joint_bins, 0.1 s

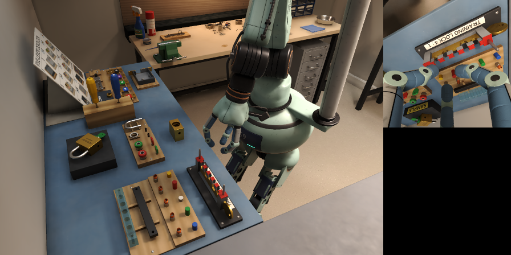R joints -28 -2 131 -24 35 26, 337 129 162, 24 -7 -97, 92 35 20, 27, tips 0 -22 146, 18 10 146, -18 11 146. Torso joints 269. Base. Camera 757 540 684, -48 -62 -62, -79 62 -1

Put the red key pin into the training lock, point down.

136 134 119 139 133 123 48 128 128 128 128 128 128 128 128 128 128 128 128 128
